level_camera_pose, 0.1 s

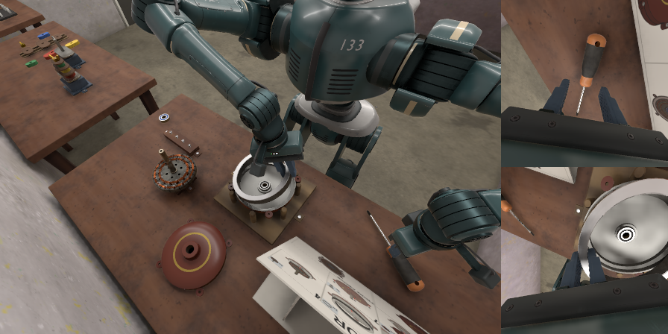R 56 490 319, 30 95 -5, -94 31 16, 14. L 304 547 142, 11 99 5, -96 12 -25, 50. Base. Camera 623, -7 82 57, 100 8 0
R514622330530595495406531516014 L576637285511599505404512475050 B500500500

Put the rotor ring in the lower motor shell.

R515627330516599497403516517000 L576637286
